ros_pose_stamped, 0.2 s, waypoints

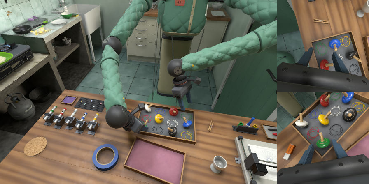R 917 -199 56, -48 39 -79, 63 78 0, 57. L 784 19 93, 24 37 -90, 85 -53 0, 60. Camera 1385 -135 692, -74 -12 -67, -16 99 -1
right_pose: {position: {x: 0.9173, y: -0.1993, z: 0.0563}, orientation: {x: -0.314, y: -0.892, z: -0.108, w: 0.307}}
right_gripper: {position: 0.0567}
left_pose: {position: {x: 0.7843, y: 0.0192, z: 0.0934}, orientation: {x: -0.852, y: -0.472, z: -0.198, w: 0.107}}
left_gripper: {position: 0.0600}

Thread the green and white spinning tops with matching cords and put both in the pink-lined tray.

right_pose: {position: {x: 0.9086, y: -0.1913, z: 0.0385}, orientation: {x: -0.315, y: -0.892, z: -0.108, w: 0.307}}
